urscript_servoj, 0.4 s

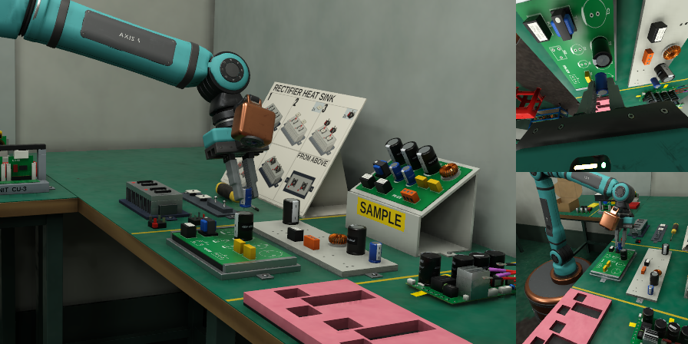R joints 29 -2 109 -26 68 86, 529 -369 117, -11 -42 -90, 96 -28 1, 20. Camera -610 -1416 442, 73 66 -18, 67 -74 4
servoj([0.5125, -0.0364, 1.8996, -0.4615, 1.1927, 1.4950])
rq_move(208)

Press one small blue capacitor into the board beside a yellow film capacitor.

servoj([0.5493, 0.0140, 1.9197, -0.4511, 1.3368, 1.9325])
rq_move(255)
